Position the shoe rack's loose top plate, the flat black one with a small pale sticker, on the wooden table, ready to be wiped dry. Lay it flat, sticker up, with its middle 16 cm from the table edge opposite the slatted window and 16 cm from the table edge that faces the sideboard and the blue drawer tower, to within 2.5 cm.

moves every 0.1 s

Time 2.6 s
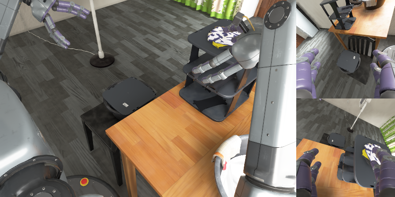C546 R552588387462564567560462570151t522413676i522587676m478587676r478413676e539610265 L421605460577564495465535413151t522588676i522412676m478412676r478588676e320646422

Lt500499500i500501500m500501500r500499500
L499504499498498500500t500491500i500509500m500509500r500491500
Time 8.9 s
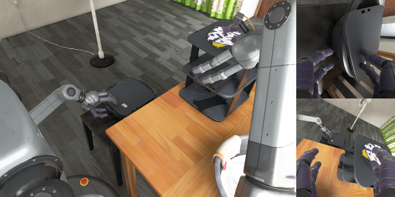C546 R552588387462564567560462570151t522413676i522587676m478587676r478413676e539611265 L441728456567570526565428525078t522552676i522455676m478455676r478552676e338684352

L480504481500500497500
L476505478501500495500t500496500i500501500m500501500r500494500
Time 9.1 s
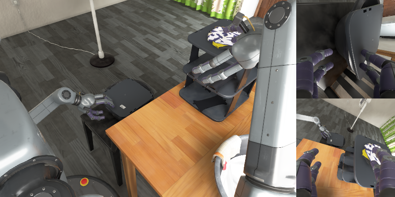C546 R552588387462564567560462570151t522413676i522587676m478587676r478413676e539611265 L437728452569567526563426524080t522553676i522453675m478453675r478552676e335681347

L476506477503500493500t500493500i500505500m500505500r500491500e489481463
L478506478503500491500i500506500m500506500r500491500e494481462
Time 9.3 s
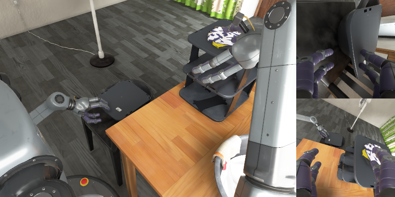C546 R552588387462564567560462570151t522413676i522587676m478587676r478413676e539611265 L432729447573562528558422522075t522550676i522456676m478456676r478549676e332677339

L482506482503500491500t500493499i500505499m500505499r500491499
L486506486503500492500i500503500m500503500r500494500
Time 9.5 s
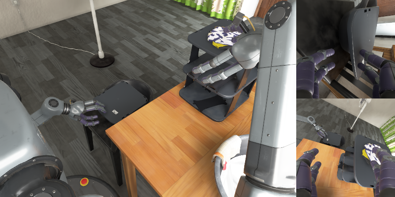C546 R552588386462564567560462570151t522413676i522587676m478587676r478413676e539610265 L429729443577556530553417520070t522548676i522459675m478459675r478546675e332674332

L491504490504498491500i500501500m500501500r500497500
L498499494505495488500t500498500i500499500m500499500r500499500e515495476
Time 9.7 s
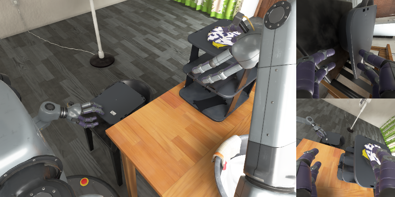C546 R552588387462564567560462570151t522413676i522587676m478587676r478413676e539611265 L428730442581549533546413518067t522546675i522460675m478460675r478545676e333672326

L500497498504495489500i500498500m500498500e512496482
L500498500502497495500t500498500i500500501m500500501r500498500
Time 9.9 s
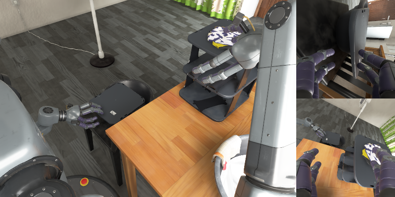C546 R552588387462564567560462570151t522413676i522587676m478587676r478413676e539611265 L428729441583543537539410518068t522545675i522458675m478458675r478545676e336671323

Lt500502501i500494501m500494501r500503501
Lt500504500i500492500m500492500r500505500
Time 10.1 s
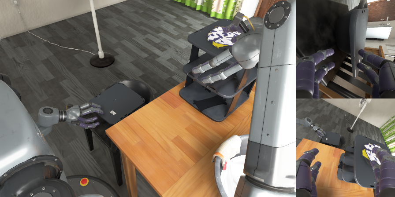C546 R552588387462564567560462570151t522413676i522587676m478587676r478413676e539610265 L428729441582543537539410518071t522546676i522456676m478456676r478546676e337671322

Li500493500m500493500
hold
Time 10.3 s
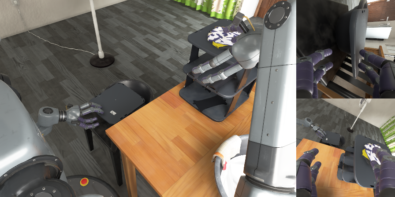C546 R552588387462564567560462570151t522413676i522587676m478587676r478413676e539610265 L428729441582543537539410518078t522549676i522451676m478451676r478549676e337671322

Lt500501500e496499501
Le489497505
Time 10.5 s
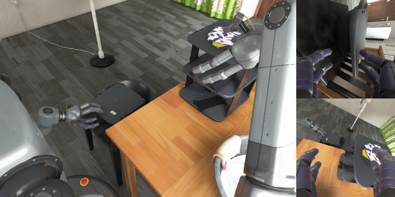C546 R552588387462564567560462570151t522413676i522587676m478587676r478413676e539611265 L428729441582543537539410518079t522549676i522451676m478451676r478550676e336671322

Le484495508
Le483494509
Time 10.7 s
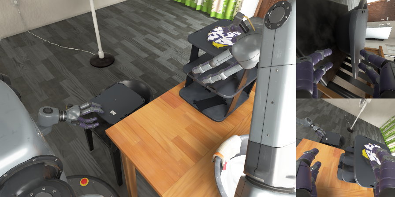C546 R552588387462564567560462570151t522413676i522587676m478587676r478413676e539610265 L428729441582543537539410518079t522549676i522451676m478451676r478550676e332670324

L501499500500499499500t500493500i500507500m500507500r500493500e488495505
L504496501501496498500t500488500i500512500m500512500r500488500e501498496
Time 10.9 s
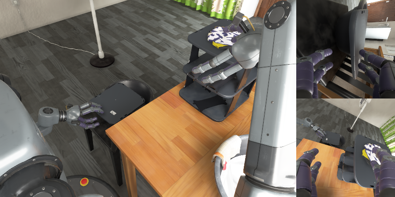C546 R552588387462564567560462570151t522413676i522587676m478587676r478413676e539610265 L428728442582542539538409518072t522546676i522454676m478454676r478547676e329668326

L507494502502493498500t500488500i500512500m500512500r500488500
L509492503502492497500t500488500i500512500m500512500r500488500e513500487
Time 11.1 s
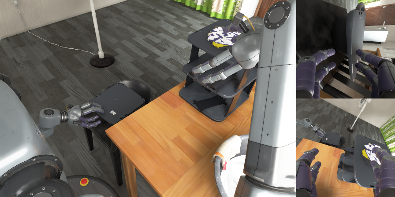C546 R552588387462564567560462570151t522413676i522587676m478587676r478413676e539610265 L429727442581540542536409519059t522539676i522461676m478461676r478540676e332668323

L510491504502491497500t500488500i500512500m500512500r500488500e509499490
L510492503502491497500t500488500i500512500m500512500r500488500e509499490
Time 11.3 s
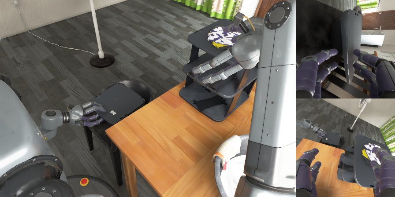C546 R552588387462564567560462570151t522413676i522587676m478587676r478413676e539610265 L432724444578537550532407520041t522529676i522469676m478469676r478531676e334668321

L508493503502492497500t500489500i500512500m500512500r500488500e509500491
L505495502501494498500t500495500i500506500m500506500r500495500e505500494
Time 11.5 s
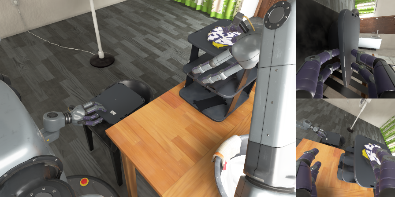C546 R552588387462564567560462570151t522413676i522587676m478587676r478413676e539611265 L433723444577535554529406520030t522524676i522475676m478475676r478526676e336668319

L504496501501497499500t500497500i500505500m500505500r500495500e502499498
Lt500497499i500505498m500505498r500496499
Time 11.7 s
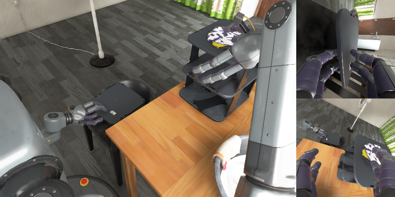C546 R552588387462564567560462570151t522413676i522587676m478587676r478413676e539611265 L434722445575534556528406520024t522521676i522478676m478478676r478523676e336668319

Lt500499500i500502500m500502500r500499500
Lt500498499i500504499m500504499r500497499
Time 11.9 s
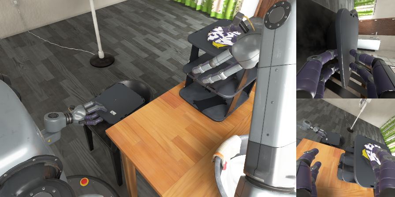C546 R552588387462564567560462570151t522413676i522587676m478587676r478413676e539610265 L434722445575534556528406520020t522520675i522481676m478481676r478521675e336668319

Lt500500501i500500501m500500501r500500501
Lt500496500i500504500m500504500r500496500
Lt500497501i500504501m500504501
